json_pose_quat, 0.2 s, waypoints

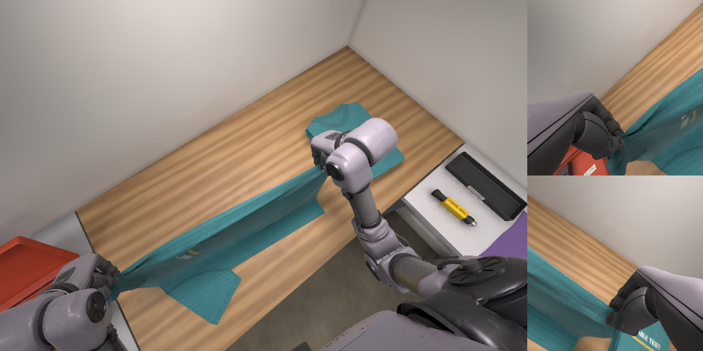R 364 -298 1095, -20 0 -98, 98 0 -20, 0, tips 14 36 125, 21 49 125, 5 51 126, -11 47 122, -28 49 110. L 361 301 1095, -19 0 -98, -98 -1 19, 0, tips 15 -36 125, 21 -51 126, 5 -52 126, -11 -48 122, -28 -48 110. Base. Camera 209 -27 1694, 32 -18 -93, -49 -87 0
{"right": {"position": [0.364, -0.298, 1.095], "rotation": [0.071, -0.702, -0.705, 0.072], "gripper": 0.000, "thumb": [0.014, 0.036, 0.125], "index": [0.021, 0.049, 0.125], "middle": [0.005, 0.051, 0.126], "ring": [-0.011, 0.047, 0.122], "little": [-0.028, 0.049, 0.110]}, "left": {"position": [0.361, 0.301, 1.095], "rotation": [0.069, 0.706, -0.701, -0.069], "gripper": 0.000, "thumb": [0.015, -0.036, 0.125], "index": [0.021, -0.051, 0.126], "middle": [0.005, -0.052, 0.126], "ring": [-0.011, -0.048, 0.122], "little": [-0.028, -0.048, 0.110]}, "base": [0.000, 0.000, 0.000]}

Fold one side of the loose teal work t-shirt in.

{"right": {"position": [0.365, -0.298, 1.095], "rotation": [0.066, -0.702, -0.706, 0.069], "thumb": [0.020, 0.077, 0.102], "index": [0.019, 0.026, 0.113], "middle": [0.005, 0.038, 0.119], "ring": [-0.010, 0.048, 0.122], "little": [-0.029, 0.048, 0.110]}, "left": {"position": [0.362, 0.301, 1.094], "rotation": [0.064, 0.707, -0.702, -0.063], "thumb": [0.021, -0.078, 0.102], "index": [0.019, -0.027, 0.114], "middle": [0.005, -0.040, 0.119], "ring": [-0.011, -0.047, 0.121], "little": [-0.029, -0.048, 0.109]}, "base": [0.001, 0.000, 0.000]}
